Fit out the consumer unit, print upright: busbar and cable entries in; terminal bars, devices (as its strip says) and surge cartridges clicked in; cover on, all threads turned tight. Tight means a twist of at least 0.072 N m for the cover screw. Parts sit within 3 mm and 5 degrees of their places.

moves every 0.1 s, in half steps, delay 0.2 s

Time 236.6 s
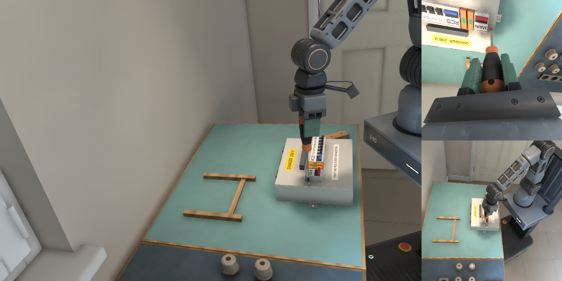C529 R546621457495600499505499400031e615522475

R500512496500546500500
R499508494500590500500
R497508492500612500500
R497506492500616500500
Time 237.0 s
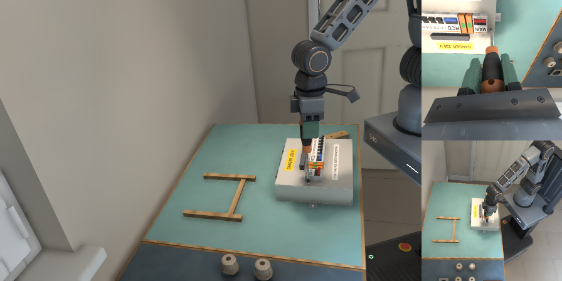C529 R546623457495600500483499402031e614522474

R495506495500616500500
R493506495500618500500
R492506497500618500500
R492506499500618500500
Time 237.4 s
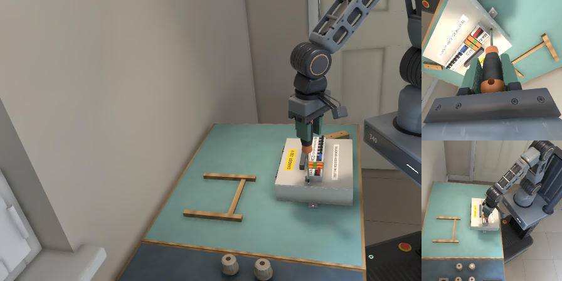C529 R545623455496600504415499448031e613523473

R492506501498618500500
R492506501500618500500
R492506503500616500500
R495506505500616500500
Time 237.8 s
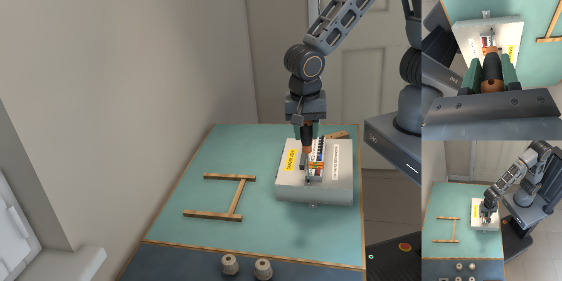C529 R544623455501600506405499531031e610524472

R495506507498618500500
R495506507498618500500
R497506506500616500500
R499506506500616500500
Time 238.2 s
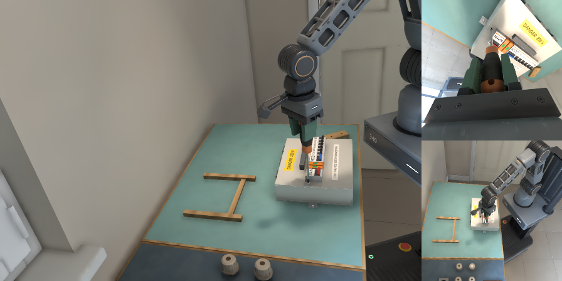C529 R542623456505600503461499592031e607524472

R501506506500618502500
R503506506500618502500
R503506506500618502500
R505506505498618500500
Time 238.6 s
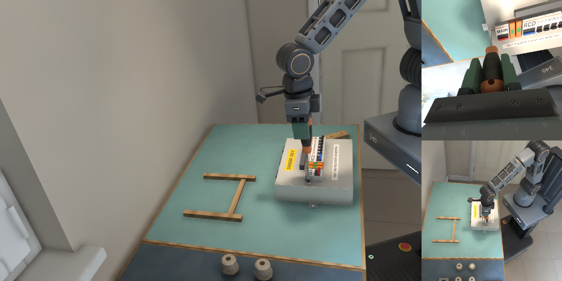C529 R542623458506600499544499590031e607524473

R504506503498616502500
R506504501500610502500
R504498500500570500500
R500490500500518500500
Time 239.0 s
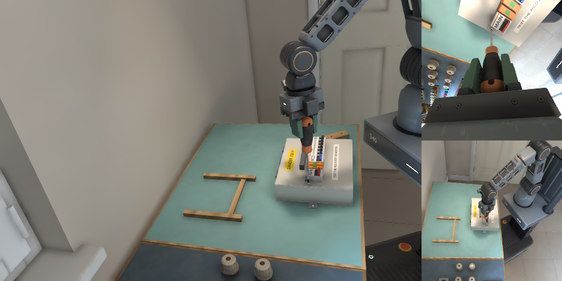C529 R544623459502600495597499526031e609524474

R496490500498458500500
R494494499498410502500
R494500497500388500500
R493500495500384500500
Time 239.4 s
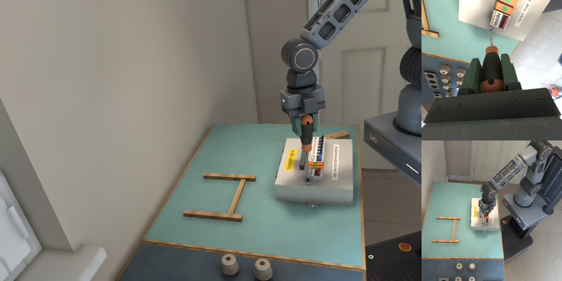C529 R544621459502600495596500528031e611523475

R495500493500384500500
R497500492500384500500
R497498492500384500500
R499500492498384500500
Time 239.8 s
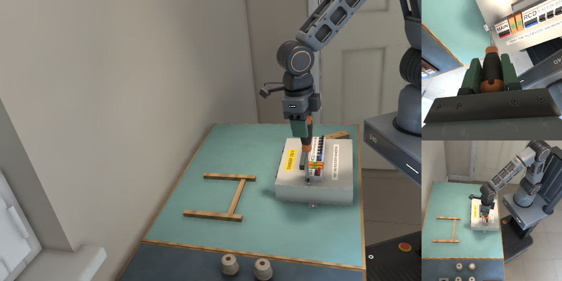C529 R542622458505600498542499591031e608524474

R501500494498384500500
R503500494500384500500
R505500493500384500500
R505500495500384500500
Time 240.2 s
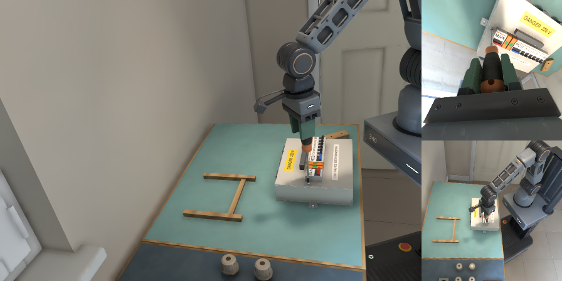C529 R542622456505600503459500591031e608524473

R508498497498384500500
R508498497498384500500
R508500499500384500500
R508500501500382502500
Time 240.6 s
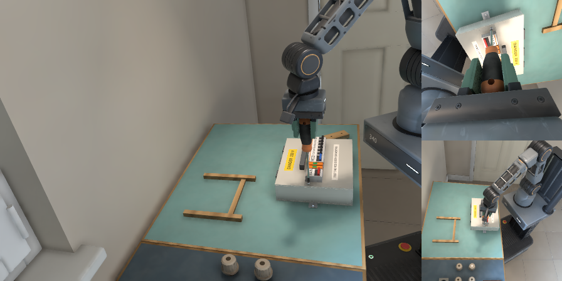C529 R544621455501600505404500529031e610524472

R506498503498384500500
R507500505500386500500
R505500505500384500500
R505500505500384500500
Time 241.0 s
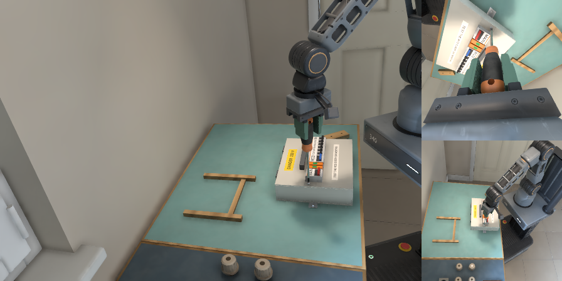C529 R545621455497600504415499447031e613523473

R503498508500384500500
R501500508500390500500
R501500506498430500500
hold
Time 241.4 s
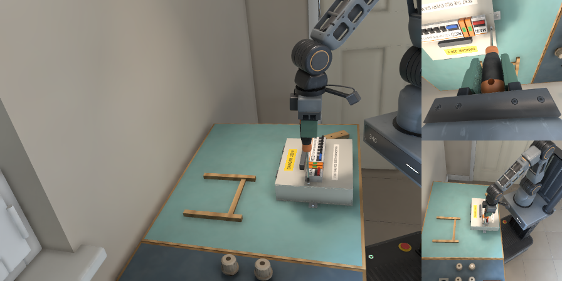C529 R546621457495600501484500401031e615522474

R500498500500496500500
hold
R500500500
R500506500
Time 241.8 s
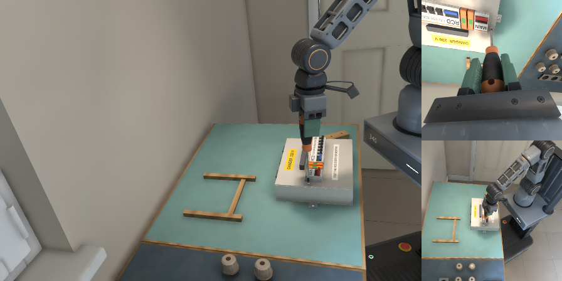C529 R546621457495600499505499400031e615522475

R498510500500508500500
R498510496500548500500
R499506494500590500500
R497506494500610502500
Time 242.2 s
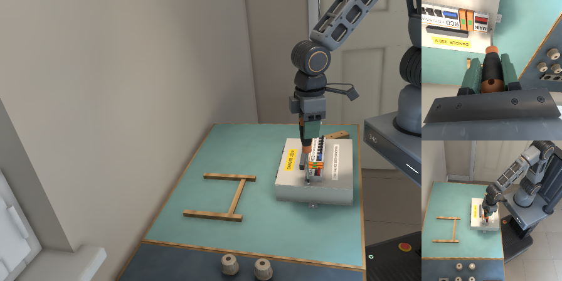C529 R546623457495600499499499400031e614522474

R495506495500616500500
R493506495500618500500
R493506495500616500500
R494506497500618500500
